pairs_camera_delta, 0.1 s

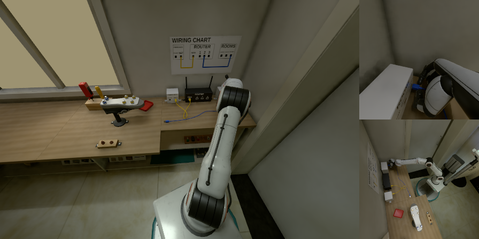R 464 -171 1039, 1 27 96, 100 -1 -1, 4, tips 21 49 153, 30 86 156, 9 64 89, -15 62 79, -32 60 72. Base. Camera 1424, 0 -71 -71

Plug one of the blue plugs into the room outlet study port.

position x=+1 y=+6 z=-6 rotation rx=+1.8 ry=-0.6 rz=+0.1 grip=+1 thumb thumb_x=+1 thumb_y=-1 thumb_z=+1 index index_x=-2 index_y=+0 index_z=+0 middle middle_x=+0 middle_y=-1 middle_z=+8 ring ring_x=+0 ring_y=-2 ring_z=+4 little little_x=+1 little_y=-2 little_z=+4 | base forward=+0 left=+0 turn_left=+0.0
